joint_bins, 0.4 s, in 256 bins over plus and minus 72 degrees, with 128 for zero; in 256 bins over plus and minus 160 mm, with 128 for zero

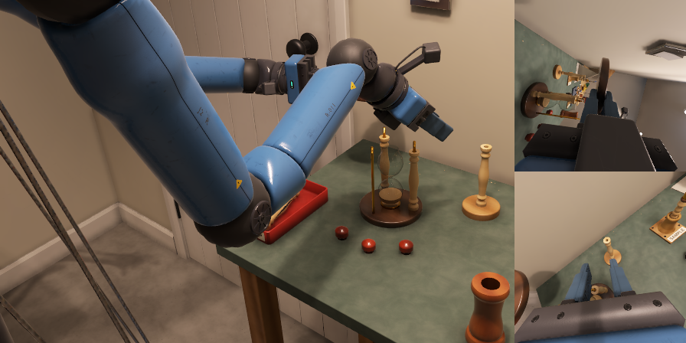R joints -17 16 92 -23 -68 -140, 665 -120 201, 70 -16 -70, -33 -94 -11, 34. L joints 12 35 33 96 -76 -23, 689 124 201, 45 -89 0, 0 0 100, 13. Torso joints 787. Base. Camera -96 -718 718, 46 72 -52, 79 -60 -12

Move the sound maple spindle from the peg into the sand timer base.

136 136 100 123 153 121 92 128 128 128 128 128 128 1 128 128 128 128
